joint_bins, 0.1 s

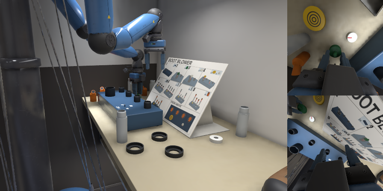R joints 0 -5 121 0 -113 -23, 402 -216 228, 5 0 -100, 39 -92 2, 64. L joints -25 28 44 0 -72 -66, 522 5 45, 0 0 -100, -100 3 0, 36. Torso joints 845. Base. Camera -394 -816 330, 74 63 -24, 65 -76 1

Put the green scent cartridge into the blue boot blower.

128 128 128 128 128 128 174 128 128 127 128 129 128 24 128 128 128 128
